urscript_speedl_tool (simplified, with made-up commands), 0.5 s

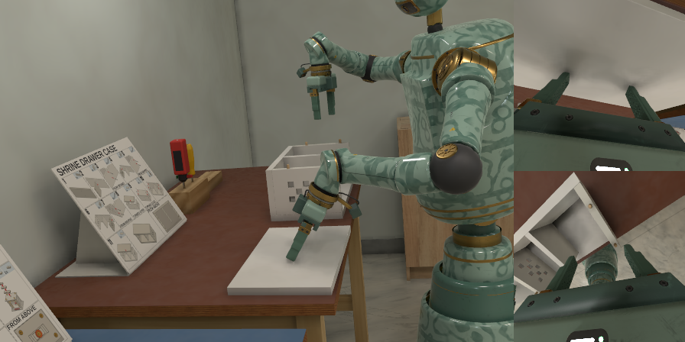R 189 247 1937, 0 100 0, 57 0 82, 84. L 38 464 1329, -50 86 11, -21 0 -98, 100. Base. Camera 1297, -2 21 98, 99 11 0

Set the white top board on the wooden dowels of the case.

right: speedl(in_tool([0.000, 0.000, 0.000, 0.00, 0.00, 0.00]), a=5)
right: rq_move(61)
left: speedl(in_tool([0.088, -0.001, -0.050, 0.02, 0.01, 0.00]), a=5)
left: rq_move(22)
set_base([0.000, 0.000, 0.000])
